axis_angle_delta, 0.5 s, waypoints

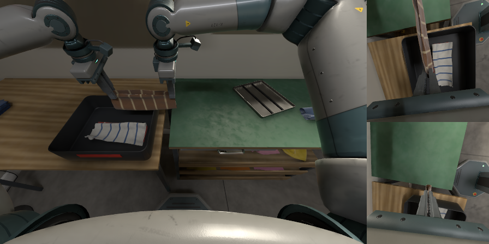R 536 49 219, 14 -1 -99, -99 0 -14, 4. L 534 295 219, 15 0 -99, -99 0 -15, 8. Base. Head 0 52. Camera 131 2 553, 61 0 -79, 0 -100 0

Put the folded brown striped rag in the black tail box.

right position: 0.0 15.7 -1.8; rotation: 0.82 -0.54 0.20 0.5; gripper: 0.5
left position: -0.1 15.7 -1.8; rotation: 0.88 -0.12 0.46 0.4; gripper: 0.6
base: 0.0 0.0 0.0
head: 0.2 0.0
